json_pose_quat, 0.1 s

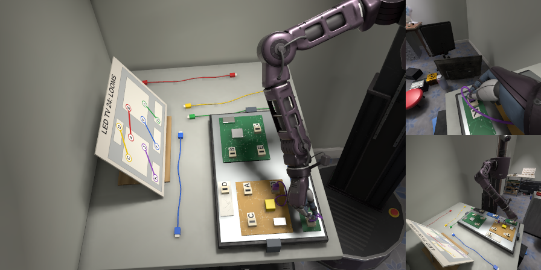R 498 -106 106, -8 63 -77, 99 -5 -14, 0, tips 12 38 105, 14 51 106, 6 38 54, -9 36 48, -18 35 43. Base. Camera 1019 -71 1040, -50 -38 -78, -55 83 -6
{"arm": {"position": [0.498, -0.106, 0.106], "rotation": [0.276, -0.698, -0.631, -0.195], "gripper": 0.000, "thumb": [0.012, 0.038, 0.105], "index": [0.014, 0.051, 0.106], "middle": [0.006, 0.038, 0.054], "ring": [-0.009, 0.036, 0.048], "little": [-0.018, 0.035, 0.043]}, "base": [0.000, 0.000, 0.000]}

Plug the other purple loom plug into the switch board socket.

{"arm": {"position": [0.496, -0.107, 0.104], "rotation": [0.277, -0.698, -0.631, -0.195], "thumb": [0.014, 0.049, 0.101], "index": [0.015, 0.042, 0.103], "middle": [0.006, 0.037, 0.054], "little": [-0.018, 0.035, 0.044]}}
